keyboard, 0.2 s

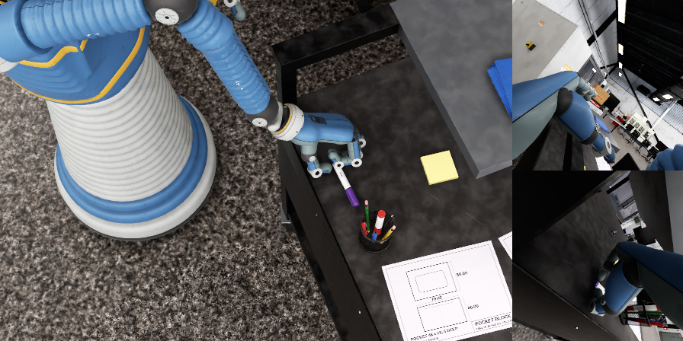R 110 2025 858, 22 87 -44, 94 -6 34, 12, tips 29 48 176, 32 102 178, 11 70 119, -18 65 107. L -56 1551 1105, 70 9 -71, -70 31 -65, 154, tips 26 17 196, 37 -167 199, 7 -168 200, -22 -169 194. Camera 2986, -5 92 39, 100 5 0

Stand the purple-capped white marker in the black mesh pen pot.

R> f1 x1 thumb 0 2 0 index 0 -2 0
